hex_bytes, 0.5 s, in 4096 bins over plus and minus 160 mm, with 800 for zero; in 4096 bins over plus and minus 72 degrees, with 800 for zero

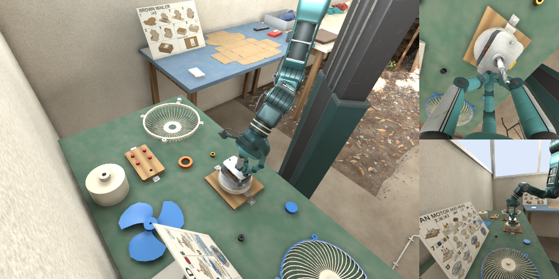R 148 575 468, 1 100 0, 77 0 64, 0, tips 0 -7 152, 6 3 152, -5 3 153. Base. Camera 1479, 3 69 72, 100 -5 0

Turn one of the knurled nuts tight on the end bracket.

7F57F67F78017FFEE4EC08008007F87F38008027F87FD802800800800
